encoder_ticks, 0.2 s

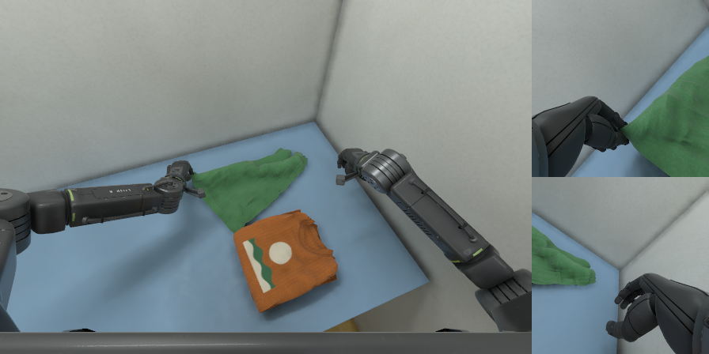R joints 18 42 -32 113 19 -66 40, 526 -220 962, 14 1 -99, 99 5 14, 28, tips 12 19 104, 18 59 105, 4 60 106, -10 60 102, -23 61 91. L joints 60 46 -106 88 -11 -49 113, 581 254 863, 36 4 -93, -93 -12 -36, 0, tips 10 -35 105, 21 -38 104, 2 -43 106, -11 -38 103, -23 -39 92. Torso joints 839. Base. Head 0 54. Camera 126 0 1499, 58 0 -82, 0 -100 0
2256,2531,1689,3337,2265,1294,2499,28,12,19,104,18,59,105,4,60,106,-10,60,102,-23,61,91,2731,2576,843,3054,1922,1489,3337,0,10,-35,105,21,-38,104,2,-43,106,-11,-38,103,-23,-39,92,839,0,0,2048,2048,2668

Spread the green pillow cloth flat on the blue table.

2256,2531,1689,3337,2265,1294,2499,28,12,19,105,18,59,105,4,60,106,-10,60,102,-23,61,91,2736,2582,846,3031,1925,1504,3345,0,14,-53,98,16,-31,100,4,-37,103,-11,-38,103,-23,-39,92,839,0,0,2048,2048,2668
